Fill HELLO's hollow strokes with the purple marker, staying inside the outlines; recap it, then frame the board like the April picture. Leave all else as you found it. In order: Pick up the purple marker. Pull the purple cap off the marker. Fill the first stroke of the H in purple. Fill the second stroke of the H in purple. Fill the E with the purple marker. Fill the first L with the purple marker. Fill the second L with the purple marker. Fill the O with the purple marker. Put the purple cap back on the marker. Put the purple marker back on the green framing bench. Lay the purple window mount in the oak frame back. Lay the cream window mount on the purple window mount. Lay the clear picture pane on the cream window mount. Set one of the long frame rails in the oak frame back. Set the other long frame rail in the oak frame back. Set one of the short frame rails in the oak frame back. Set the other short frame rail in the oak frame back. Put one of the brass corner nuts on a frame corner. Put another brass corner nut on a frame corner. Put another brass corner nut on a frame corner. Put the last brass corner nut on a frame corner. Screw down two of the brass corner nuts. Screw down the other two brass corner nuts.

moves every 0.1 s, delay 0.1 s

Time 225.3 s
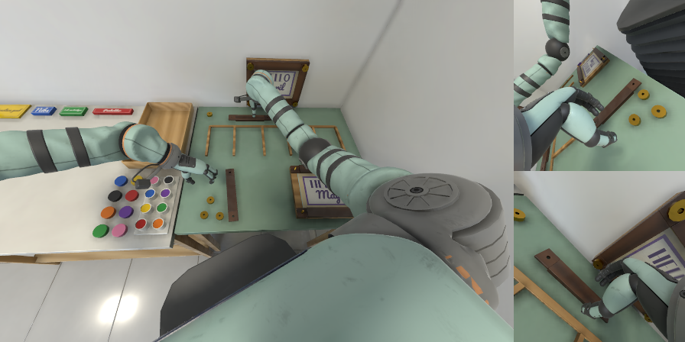C559 R499628406501600499497501600044t512511605i518567605m503568605e541590322 L462616310500600500401500487042t512488605i518433605m503434605e392540264 E473553

R495513505
R498508502
R499504499
hold
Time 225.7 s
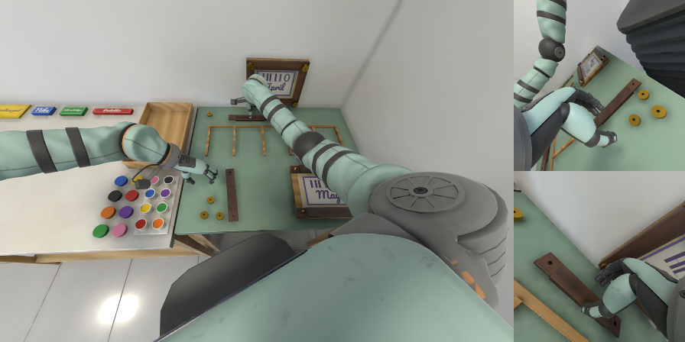C559 R497632409500600500497500600044t512511605i518567605m503568605e539589323 L462616310500600500401500487042t512488605i518433605m503434605e392540264 E473553

hold
hold
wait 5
R501505497500499500500
R501511497
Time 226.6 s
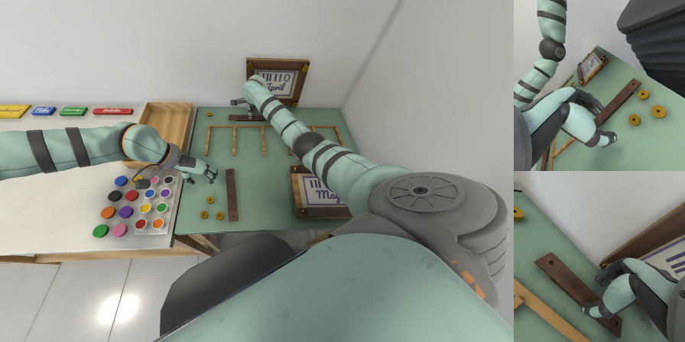C559 R497634408500600500496500600044t512511605i518567605m503568605e539589322 L462616310500600500401500487042t512488605i518433605m503434605e392541264 E473553

R500512497
R500509498
R501504498
hold
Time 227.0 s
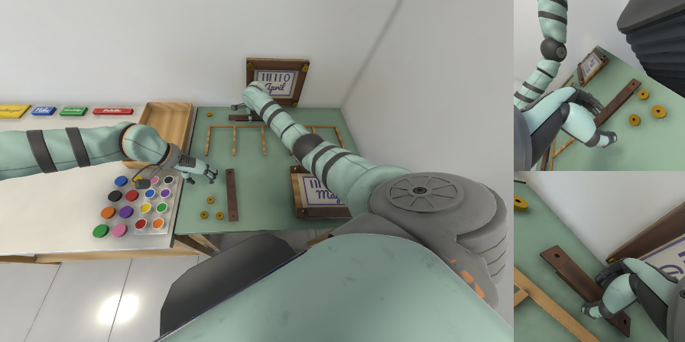C559 R497638408500600500496500600044t512511605i518567605m503568605e539590322 L462616310500600500401500487042t512488605i518433605m503434605e392541264 E473553

hold
R500498499
hold
hold
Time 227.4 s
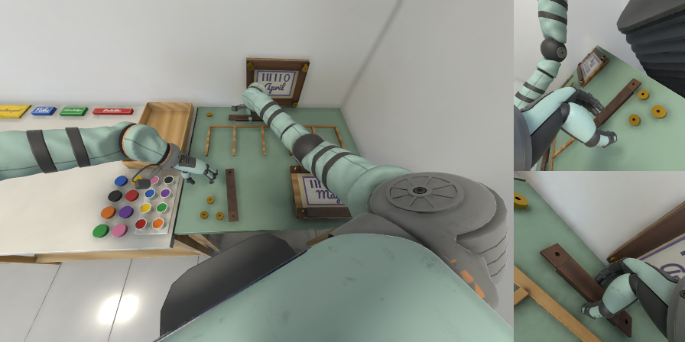C559 R497638408500600500496500600044t512511605i518567605m503568605e539590322 L462616310500600500401500487042t512488605i518433605m503434605e392541264 E473553

Rt500503500i500497500m500497500
Rt500509500i500492500m500491500
Rt500503500i500496500m500496500
Rt500506499i500497499m500498499
Rt500501500i500498500m500497500
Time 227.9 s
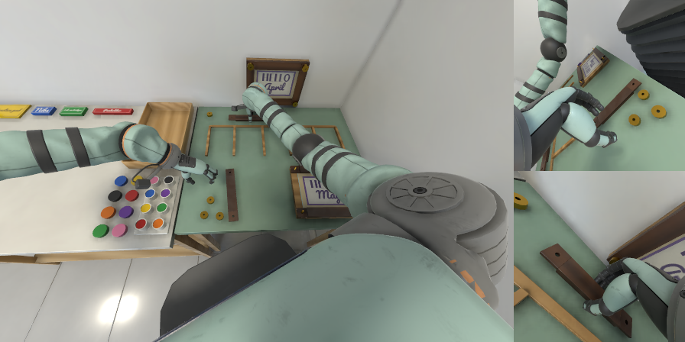C559 R497638408500600500496500600032t513517604i518562605m503562605e539590322 L462616310500600500401500487042t512488605i518433605m503434605e392541264 E473553

Rt500504500i500495500m500495500
Rt500504500i500496500
Rt500501500i501500500m500499500
Rt501506499i500498499m500499499
Rt501511498i500494499m500497499
Rt501515496i499491498m500495498
Rt501513497
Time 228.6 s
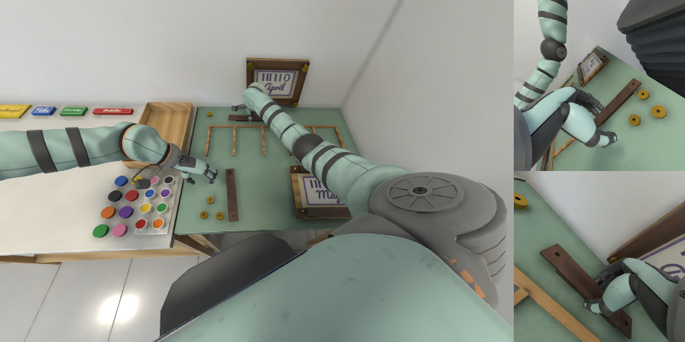C559 R497638408500600500496500600028t513519604i518559605m503560605e539590322 L462616310500600500401500487042t512488605i518433605m503434605e392541264 E473553

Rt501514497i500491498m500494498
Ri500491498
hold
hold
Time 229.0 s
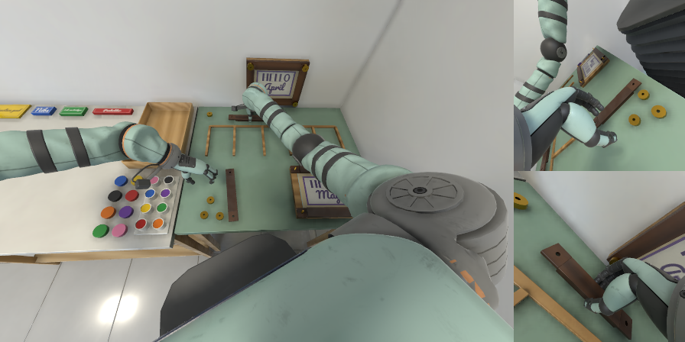C559 R497638408500600500496500600028t513519604i518559605m503559605e539590322 L462616310500600500401500487042t512488605i518433605m503434605e392541264 E473553

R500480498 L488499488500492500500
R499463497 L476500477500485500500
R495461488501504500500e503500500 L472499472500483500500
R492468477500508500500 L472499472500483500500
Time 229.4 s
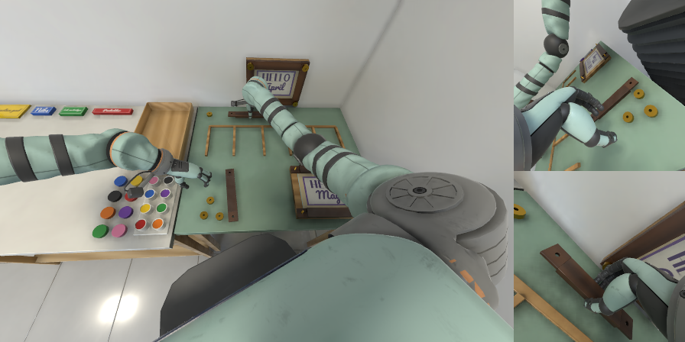C559 R496627406500600500499500600028t513519604i518559605m503559605e540590321 L453616303500600500405500469042t512488605i518433606m503434605e385535255 E473553

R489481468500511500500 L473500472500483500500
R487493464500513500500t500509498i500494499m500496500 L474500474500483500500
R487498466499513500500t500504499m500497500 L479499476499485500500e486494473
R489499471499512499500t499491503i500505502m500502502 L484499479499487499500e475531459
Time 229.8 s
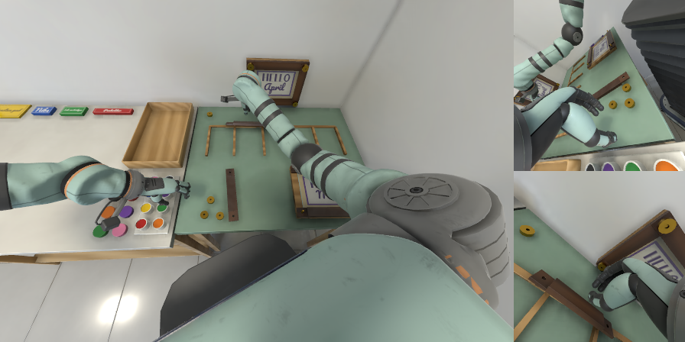C559 R491623393499600500516500599005t514534601i518549603m503553604e536598315 L442617292500600500415500447042t512488605i518433605m503434605e378528244 E473553

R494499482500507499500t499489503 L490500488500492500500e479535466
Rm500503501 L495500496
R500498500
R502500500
